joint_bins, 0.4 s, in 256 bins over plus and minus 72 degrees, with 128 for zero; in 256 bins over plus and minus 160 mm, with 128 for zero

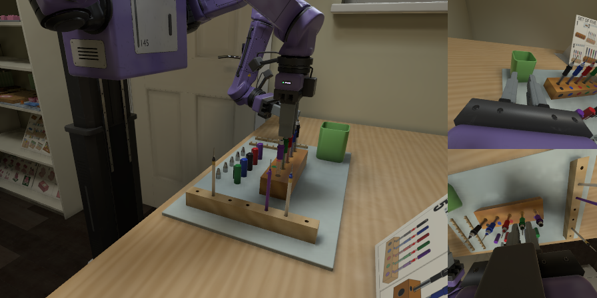R joints 115 23 52 91 -44 -75 78, 527 -104 144, 0 0 -100, -4 -100 0, 16. L joints 114 7 6 128 -52 106 134, 494 165 109, 93 -29 -21, -30 -95 0, 23. Torso joints 756. Base. Camera 630 -701 333, -36 86 -37, 92 39 2

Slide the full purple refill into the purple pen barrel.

136 132 128 131 135 122 127 42 128 128 128 128 128 128 128 62 128 128 128 128
